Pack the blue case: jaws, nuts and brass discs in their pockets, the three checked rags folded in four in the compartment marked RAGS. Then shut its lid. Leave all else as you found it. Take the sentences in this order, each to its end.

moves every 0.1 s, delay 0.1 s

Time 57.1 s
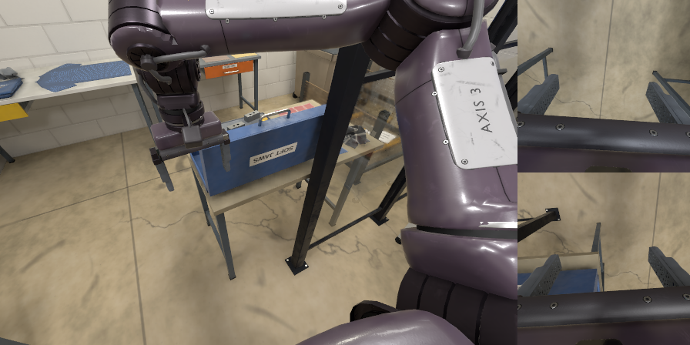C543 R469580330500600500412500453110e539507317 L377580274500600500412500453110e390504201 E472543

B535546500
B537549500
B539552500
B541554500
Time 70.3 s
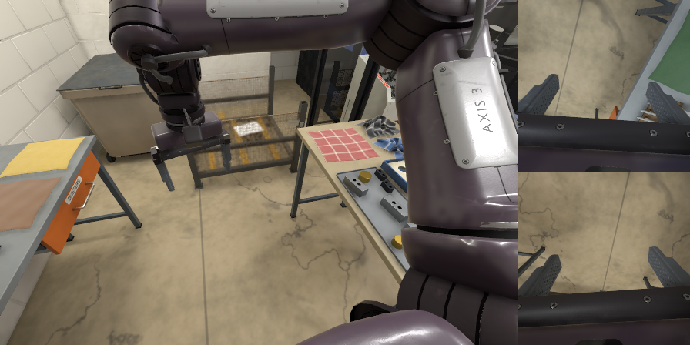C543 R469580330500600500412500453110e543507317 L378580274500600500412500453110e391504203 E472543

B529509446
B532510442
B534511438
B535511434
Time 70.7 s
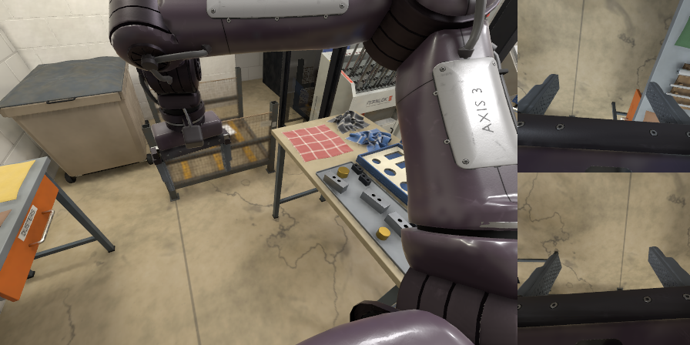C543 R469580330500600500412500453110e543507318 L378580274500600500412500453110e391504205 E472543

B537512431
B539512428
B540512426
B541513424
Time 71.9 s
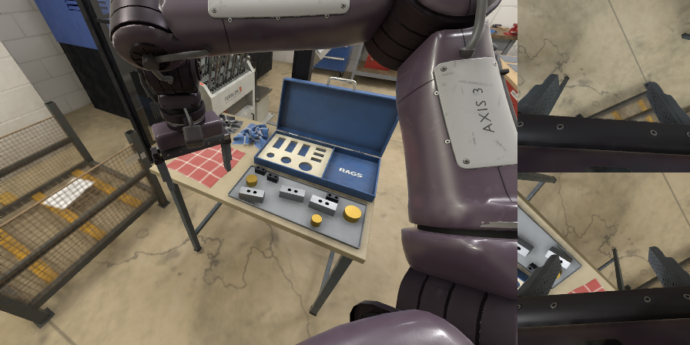C543 R469580330500600500412500453110e544507318 L378580274500600500412500453110e391504206 E472543

B545514417
B545514418
B544513420
B542513422
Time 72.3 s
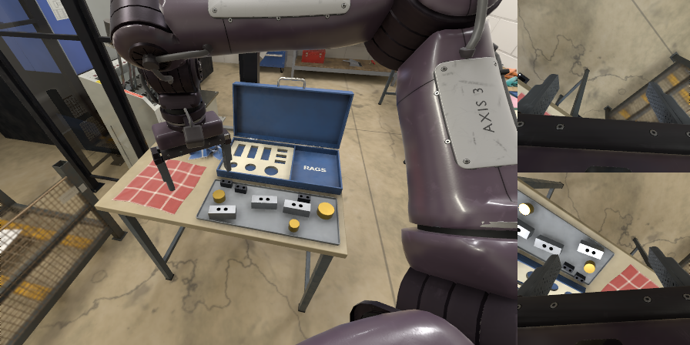C543 R469580330500600500412500453110e544507317 L378580274500600500412500453110e391504205 E472543

B541513424
B540512426
B538511429
B537511432
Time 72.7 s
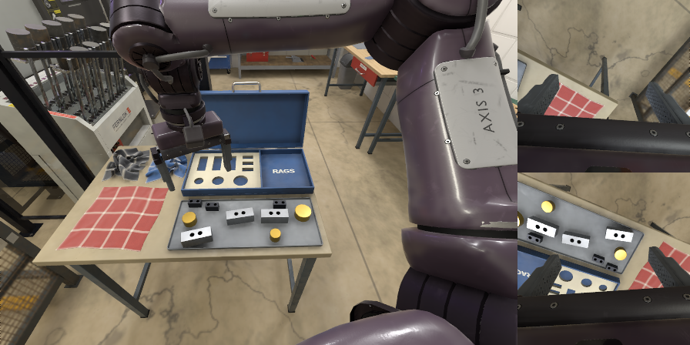C543 R469580330500600500412500453110e544507317 L378580274500600500412500453110e391504204 E472543

B535511436
B533511439
B530510443
B528510447
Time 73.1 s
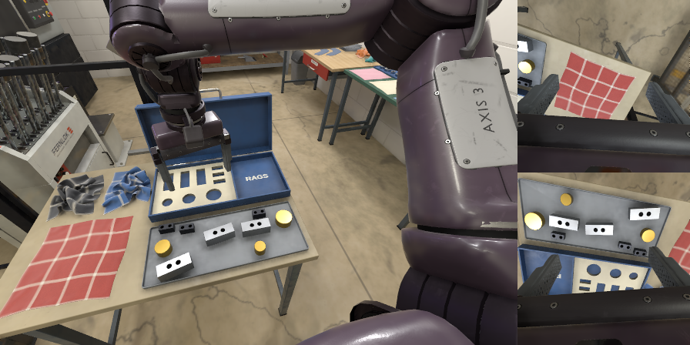C543 R469580330500600500412500453110e544507317 L378580274500600500412500453110e392504203 E472543

B526509452
B524508457
B521507461
B518506466
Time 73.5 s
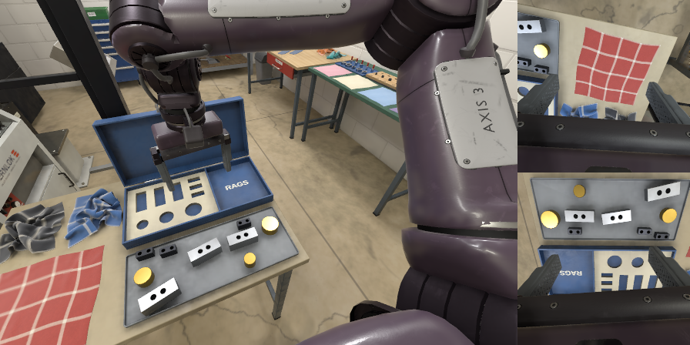C543 R469580330500600500412500453110e543507317 L378580274500600500412500453110e392504202 E472543

B515505472
B512505477
B509504482
B507503487
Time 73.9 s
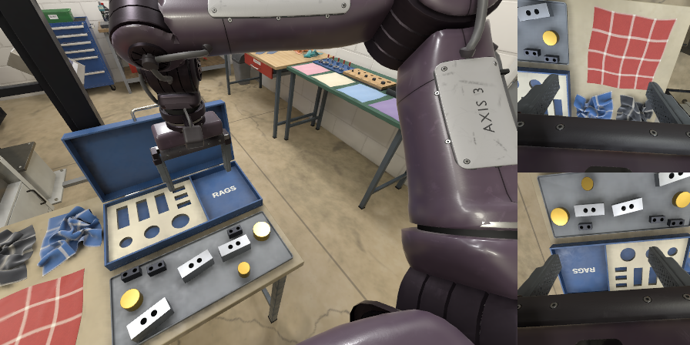C543 R469580330500600500412500453110e543507316 L378580273500600500412500453110e392504200 E472543

B504501493
hold
hold
hold
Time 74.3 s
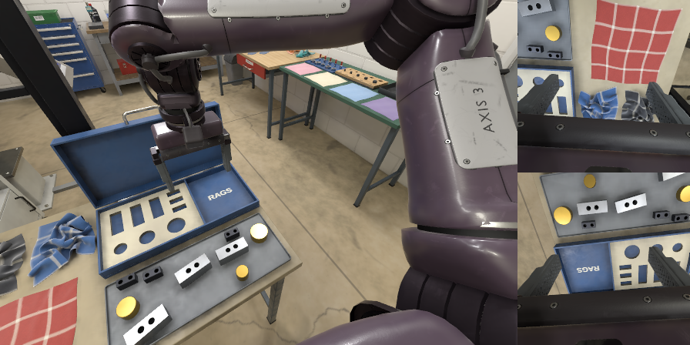C543 R469580330500600500412500453110e543507316 L378580273500600500412500453110e393504199 E472543

hold
hold
hold
E514506
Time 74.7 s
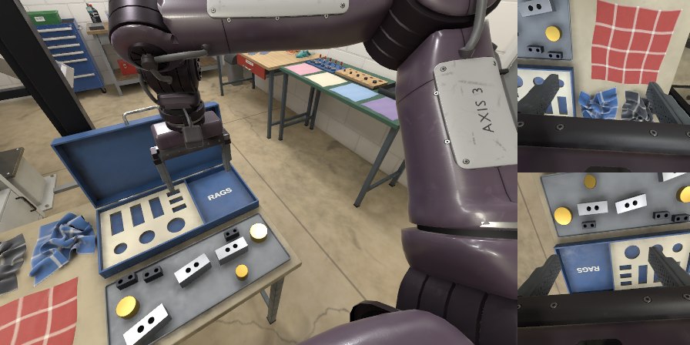C543 R469580330500600500412500453110e542507317 L378580274500600500412500453110e393504200 E472543

E541517
E573529
E593537
E592537
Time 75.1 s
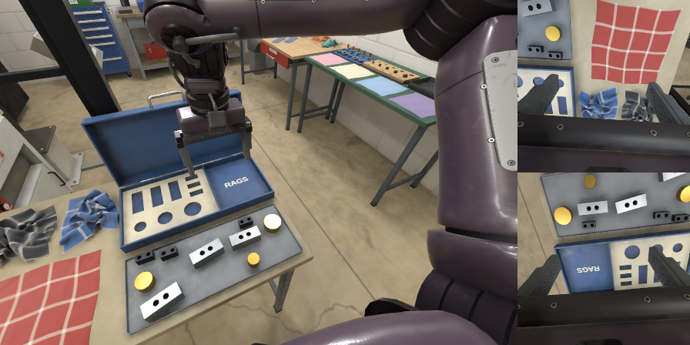C548 R489578335500600500404500471110e559505308 L389578297500600500404500471110e389502222 E483548

E570528
hold
hold
hold
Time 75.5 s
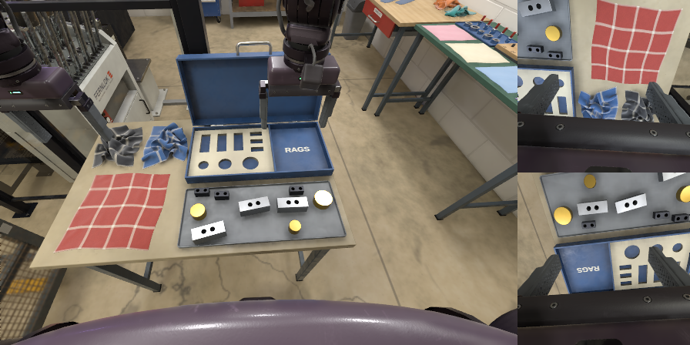C554 R520576335500600500400500499110e579503289 L413576327500600500400500499110e392500255 E499554

hold
hold
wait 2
B502503500
B506510501
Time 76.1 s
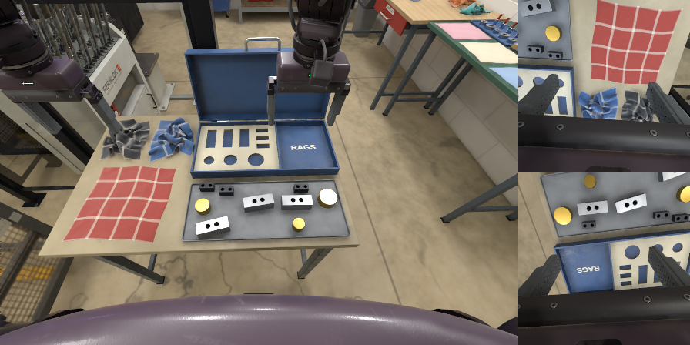C555 R521576335500600500400500500110e579503288 L414576328500600500400500500110e391500256 E500554

B513521501
B520531502
B525540503
B529547503
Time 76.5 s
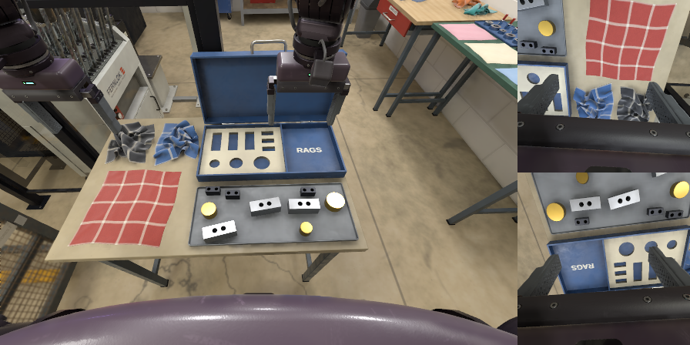C554 R520576336500600500400500500110e574503291 L413575329500600500400500500110e388500259 E500554

B532551503
B533553504
B532552504
B530548503
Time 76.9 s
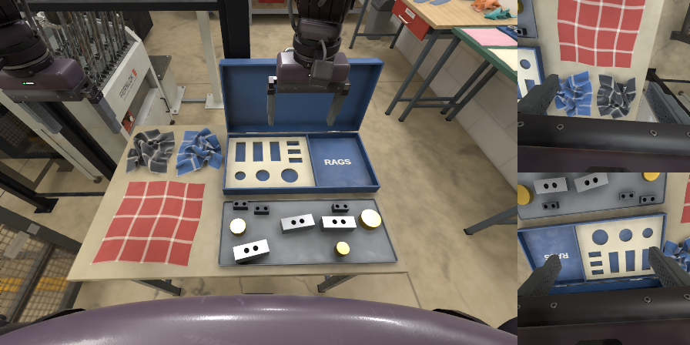C555 R521576335500600500400500500110e576503290 L414576328500600500400500500110e389500258 E500554

B526543502
B522536502
B517527502
B511516501
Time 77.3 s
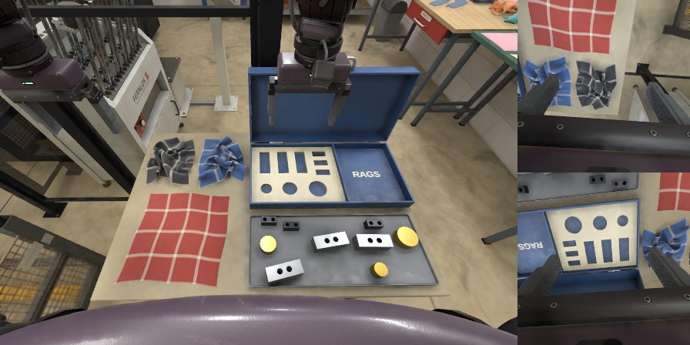C555 R522576334501600500400501500110e580503288 L414576328501600500400501500110e392499256 E500554

B504506500
hold
hold
hold
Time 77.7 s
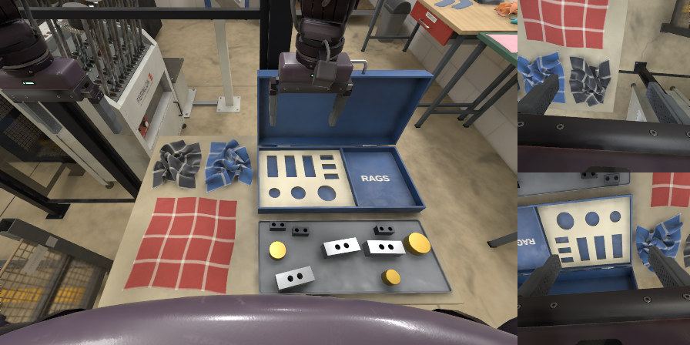C555 R522576334500600500400500500110e580503287 L414575328500600500400500500110e392499256 E500554

hold
hold
hold
hold
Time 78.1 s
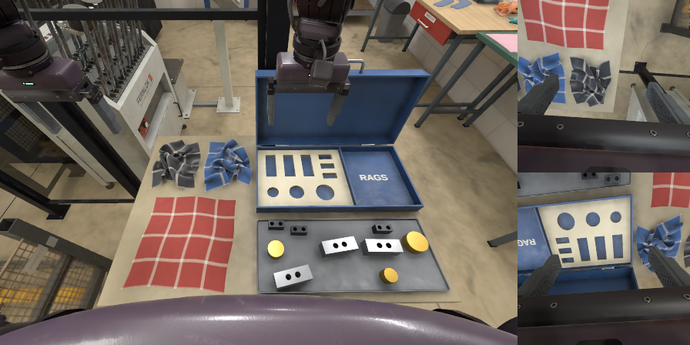C555 R521576335500600500400500500110e579503288 L414576328500600500400500500110e392500256 E500554

hold
R502500498 L502499498
R501506499e497507502 L501505499e502506504
R500514499e497515502 L500514499e502514504
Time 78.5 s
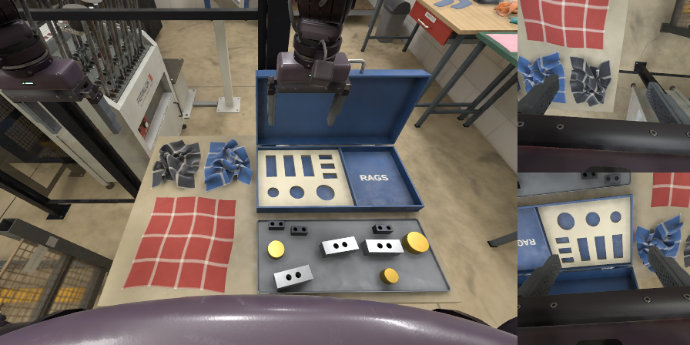C555 R521576335500600500400500500110e579504288 L414576328500600500400500500110e392501257 E500554

R500520499e498521502 L500520499e501520503
R501522499e498522502 L501522499e501521503
R502521499e498521501 L501520499e502520503
R502515498e498518500 L501514498e503517503
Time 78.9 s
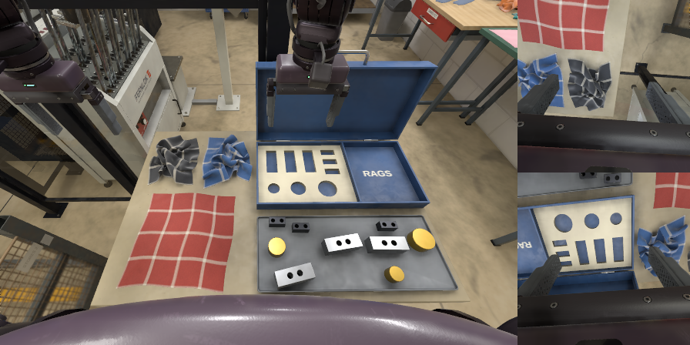C555 R521577335500600500400500500110e579505288 L414577328500600500400500500110e392501256 E500554

R501506498 L502506498
hold
L501499499
hold
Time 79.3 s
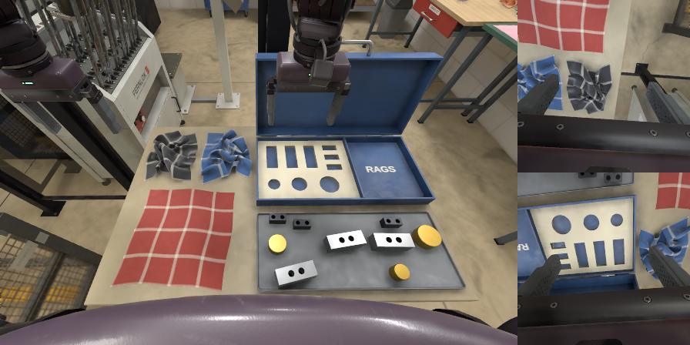C555 R521576335500600500400500500110e579503288 L414576328500600500400500500110e392500256 E500554

hold
E499501
E486510
E466525
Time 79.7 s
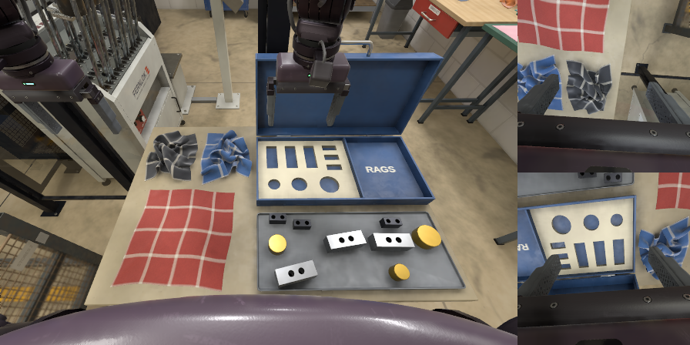C555 R520576335500600500400500500110e579503289 L413576328500600500400500500110e392500256 E500555

E452535
E458532
hold
hold
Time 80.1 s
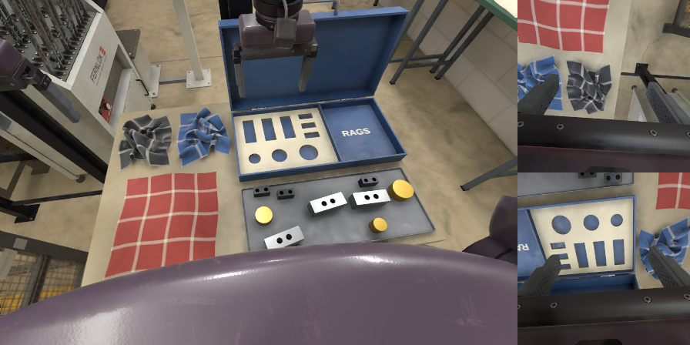C562 R502574339500600500402500482110e568501304 L398573314500600500402500482110e389497239 E490562

hold
hold
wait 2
R502500499
R503502498500498500500
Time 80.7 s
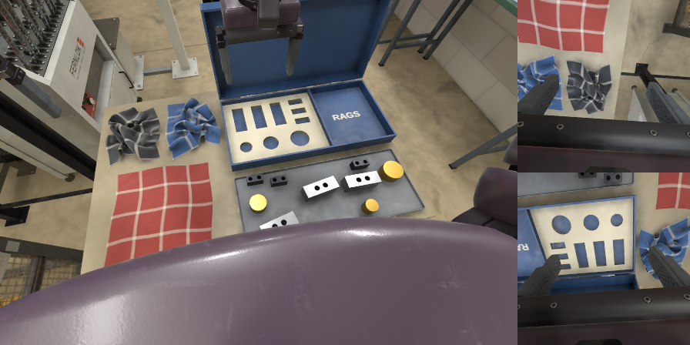C563 R499574339500600500402500480110e566500306 L396573312500600500402500480110e389497237 E489563

R505504496500495500497e502498497
R508507494500492500507e505494493
R511509492500490500490e508493492
R513512490500487500500e510494492
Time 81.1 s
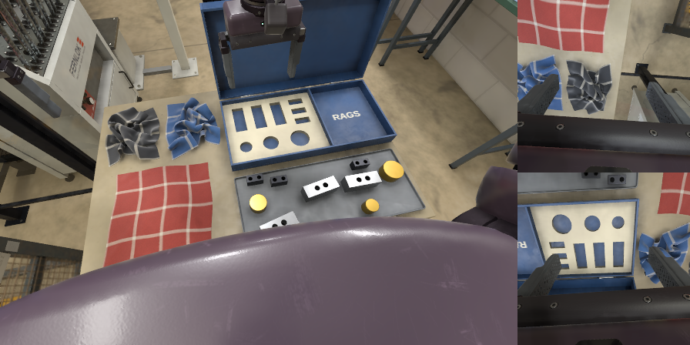C563 R502576338501600500404501471110e569498303 L396573312500600500402500480110e389497237 E489563

R515515489500485501500e512496492
R515516488500484501500e513499495
R515515488500484500489
R516516489500483500500
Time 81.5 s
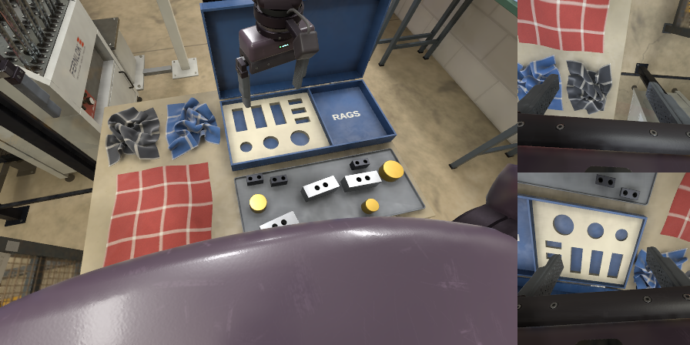C563 R507583333500600500414500450096e575498300 L396573312500600500402500480110e389497237 E489563

R516516489500483500496
R515516488500484500500
R515516488500484500497
R515516488500484500500
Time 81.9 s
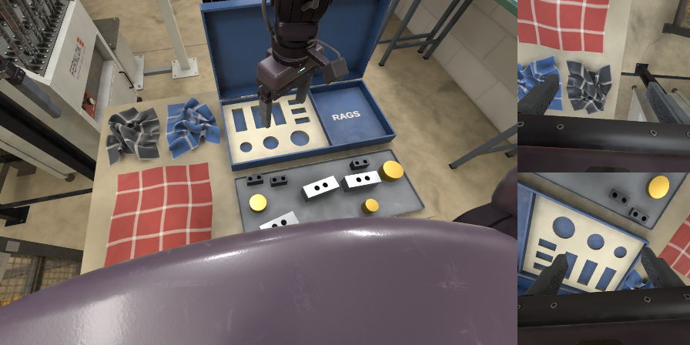C563 R514590329500600500429500430089e582500300 L396573312500600500402500480110e389497237 E489563

R516515488500483500496e511504496
R516515488500483500500e511503496
R515515489500484500497
R515516489500484500500e513511501
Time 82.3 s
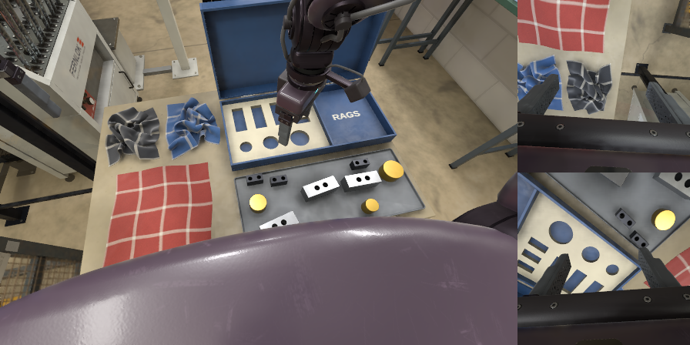C563 R520597324500600500450500414082e587502298 L396573312500600500402500480110e389497237 E489563

R515516488500484500496e515516503
R515516488500484500500e515515502
R515516489500483500497e514515501
R515516488500483500500e513514500
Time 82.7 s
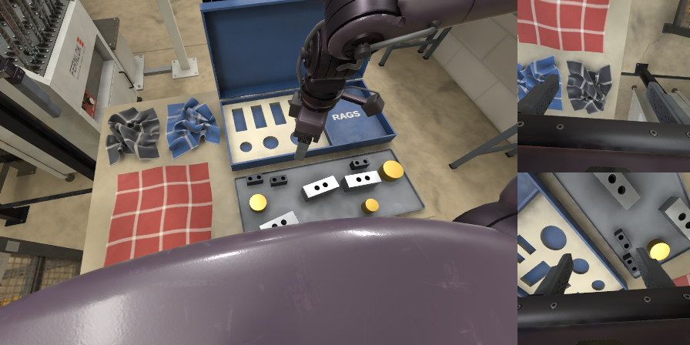C563 R527605319500600500473500404075e594509298 L396573312500600500402500480110e389497237 E489563

R515516488500484500496e514515500
R515515489500484500500e513515499
R515516489500484500496e513516499
R515516488500484500500e513515498
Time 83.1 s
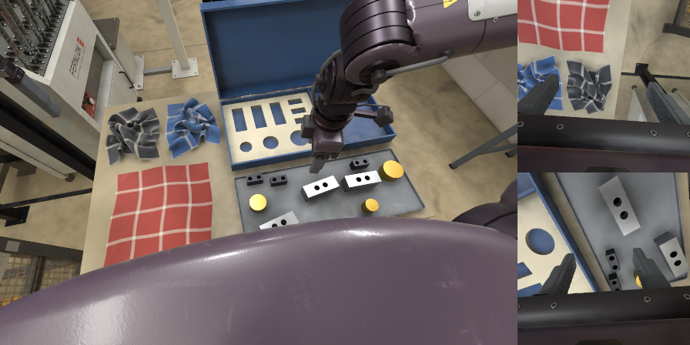C563 R533612314500600500498500400067e601516297 L396573312500600500402500480110e389497237 E489563

R514515488500484500500e513516497
R513514489501485500500
R512513491500486500496
R510510492500489500500
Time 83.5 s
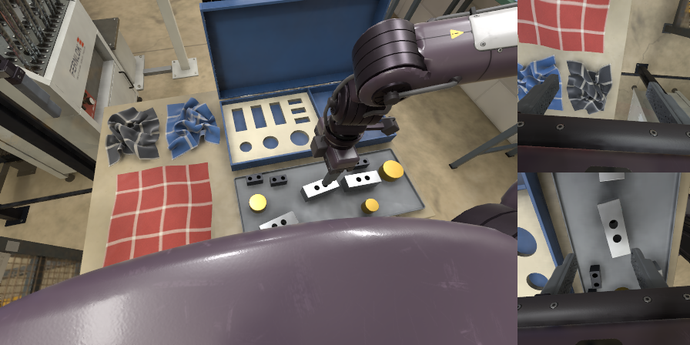C563 R539619310500600500522500403063e606522295 L396573312500600500402500480110e389497237 E489563

R508508493500491500500e508511497
R506506495500494500500
R505504496500496500500
hold
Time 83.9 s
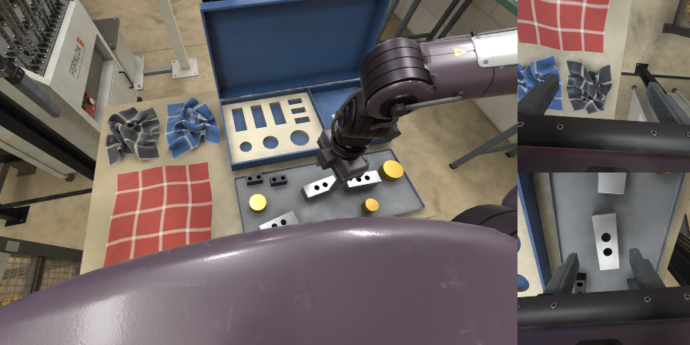C563 R542622308500600500534500406063e609526294 L396573312500600500402500480110e389497237 E489563

R501500499500499500503
hold
hold
R500500499501501500496
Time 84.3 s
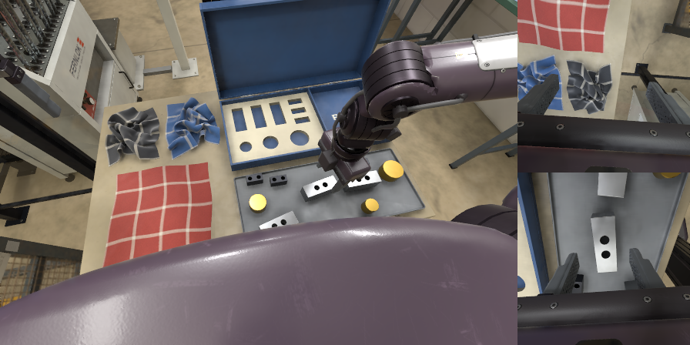C563 R543623307500600499536500407066e610526294 L396573312500600500402500480110e389497237 E489563

hold
R500499499500500500500
R500499499500500500506
hold
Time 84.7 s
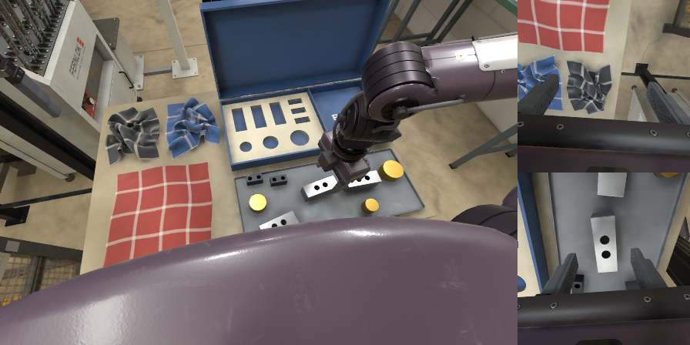C563 R542623307500600500535500406062e609526294 L396573312500600500402500480110e389497237 E489563

hold
hold
hold
R501499498
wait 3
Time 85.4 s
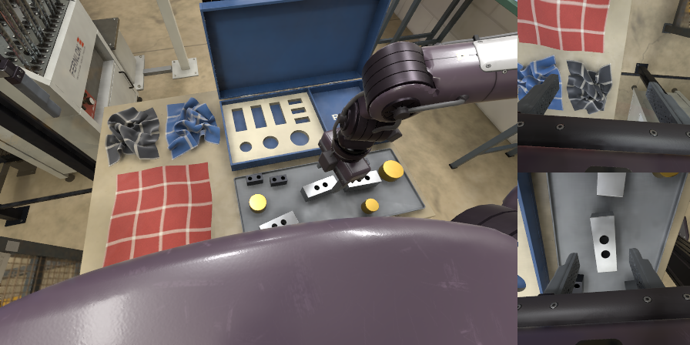C563 R543622307500600500535500406062e610526293 L396573312500600500402500480110e389497237 E489563

R500503499
R499507499500499500497e497505506
R498512498500499500507e494507509
R497517497500500500490e494511511
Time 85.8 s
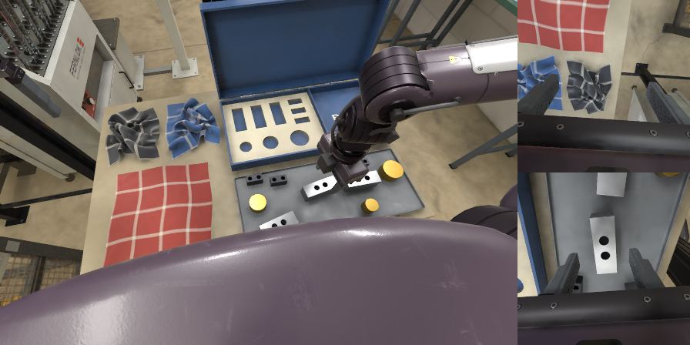C563 R542626307500600500536500407062e609528296 L396573312500600500402500480110e389497237 E489563

R497521497e495517511
R498522498e496519510
R500520499500500500494e499519507
R501516499500500500493e500518504
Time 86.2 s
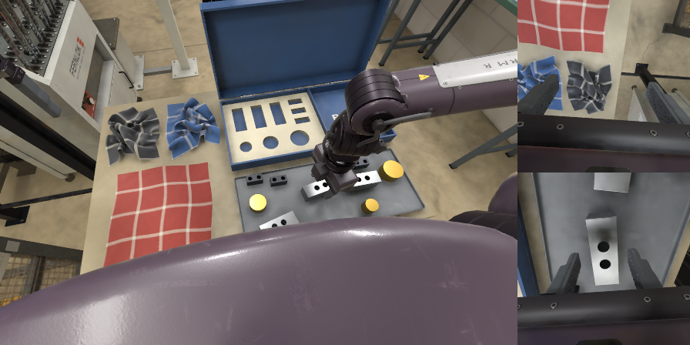C563 R541635306500600499536499407059e607535299 L396573312500600500402500480110e389497237 E489563

R500510499
R500506499
hold
hold
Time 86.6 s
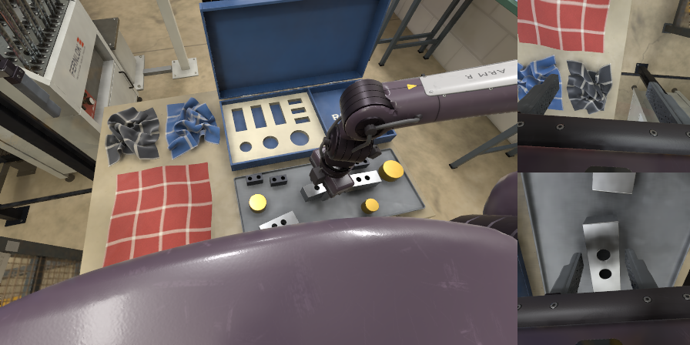C563 R541639306500600500536499407052e607538300 L396573312500600500402500480110e389497237 E489563

hold
R500499499500500500460
R500499499500500500460
R500500499500500500462
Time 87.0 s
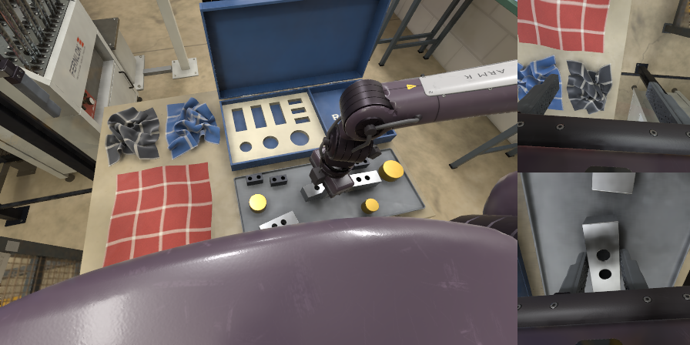C563 R541638306500600499536499407035e607538300 L396573312500600500402500480110e389497237 E489563

hold
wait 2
R500495499
R500489499
R500479500
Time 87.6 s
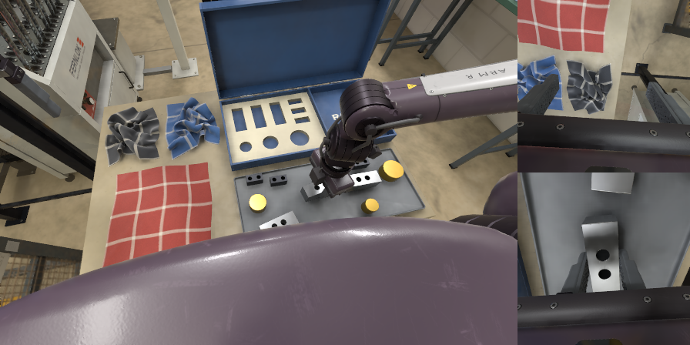C563 R541637306500600499536499407035e607538299 L396573312500600500402500480110e389497237 E489563

R500470499
R496462503501501500500
R492463507501504500500
R488474512500509500500
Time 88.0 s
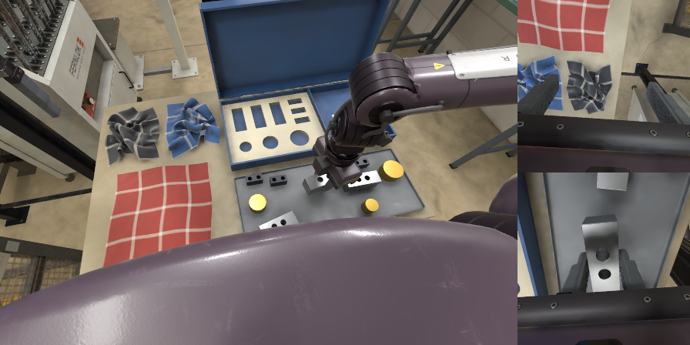C563 R539623308500600500533500406035e608533298 L396573312500600500402500480110e389497237 E489563

R485485515500514500500e485488512
R483492517500516500500e481490515
R482495518500516500500e480492516
R481497518501516500500e477487515
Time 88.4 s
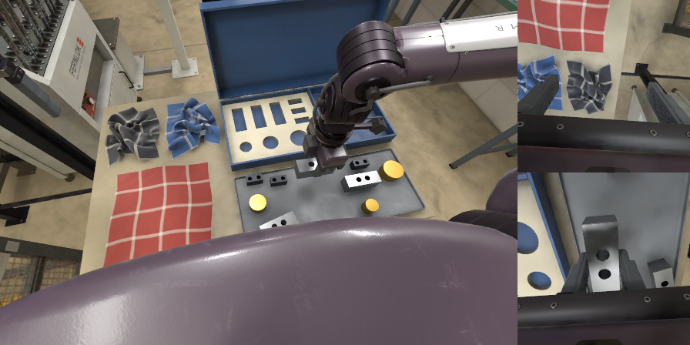C563 R532620315500600499511499401035e601529303 L396573312500600500402500480110e389497237 E489563

R481497519501516500500e476486514
R481496520501517500500e478491513
R481497519500517500500e479497513
R481497519500516501500e479500512
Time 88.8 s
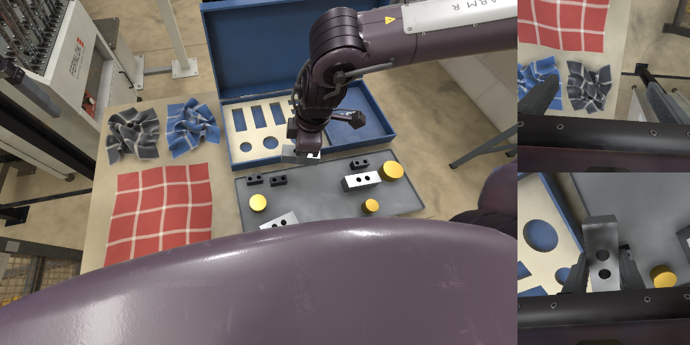C563 R524620324500600499485500401035e591525309 L396573312500600500402500480110e389497237 E489563

R481496520501516501500e479499511
R481496519501516500500
R481497519500516500500
R481497519500517500500
